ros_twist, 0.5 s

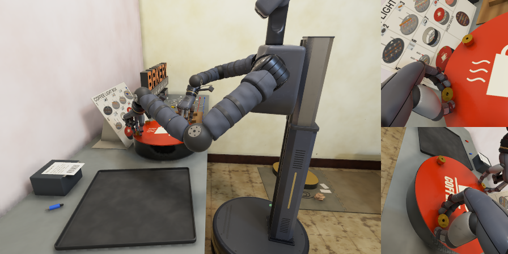R 427 -11 100, 1 1 -100, 26 97 1, 27, tips 16 26 123, 24 67 125, 7 69 125, -10 41 57, -22 41 52. L 616 184 101, 1 -1 -100, -81 58 -2, 28, tips 16 -25 124, 24 -68 125, 6 -68 125, -10 -41 58, -22 -41 52. Base. Camera 134 1036 504, 24 -90 -37, -97 -26 0

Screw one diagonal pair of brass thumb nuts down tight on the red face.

right_twist: {linear: {x: -0.003, y: -0.003, z: 0.000}, angular: {x: 0.00, y: 0.00, z: 1.72}}
right_gripper: {position: 0.026}
right_thumb: {thumb_x: -0.001, thumb_y: 0.003, thumb_z: 0.002}
right_index: {index_x: 0.000, index_y: -0.001, index_z: 0.002}
right_middle: {middle_x: 0.000, middle_y: -0.004, middle_z: 0.000}
right_ring: {ring_x: 0.000, ring_y: -0.002, ring_z: 0.014}
right_little: {little_x: 0.001, little_y: -0.002, little_z: 0.009}
left_twist: {linear: {x: 0.000, y: 0.002, z: 0.000}, angular: {x: 0.00, y: 0.02, z: 1.65}}
left_gripper: {position: 0.027}
left_thumb: {thumb_x: -0.002, thumb_y: -0.001, thumb_z: 0.000}
left_index: {index_x: -0.001, index_y: 0.003, index_z: 0.000}
left_middle: {middle_x: 0.000, middle_y: 0.004, middle_z: 0.000}
left_ring: {ring_x: 0.000, ring_y: 0.002, ring_z: 0.013}
left_little: {little_x: 0.002, little_y: 0.002, little_z: 0.009}
cmd_vel: {linear: {x: 0.000, y: 0.000}, angular: {z: 0.000}}
